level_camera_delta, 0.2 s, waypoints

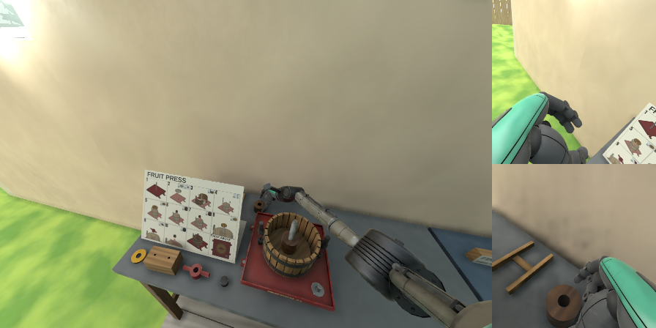R 80 626 547, -43 90 -3, -6 0 100, 49, tips 15 2 125, 15 90 125, 6 43 74, -10 41 66, -21 39 59. L -540 326 159, 45 65 61, 81 -1 -59, 28, tips 15 -25 124, 24 -68 126, 6 -68 125, -10 -40 66, -22 -39 59. Base. Camera 676, 0 58 81, 100 0 0

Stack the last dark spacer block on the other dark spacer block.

R493514501500501499494t500504500i500494500m499500499r500500499l500500500 L500500500500500500501t499501500i500500500m499500500r500500499l501500499 B500500500
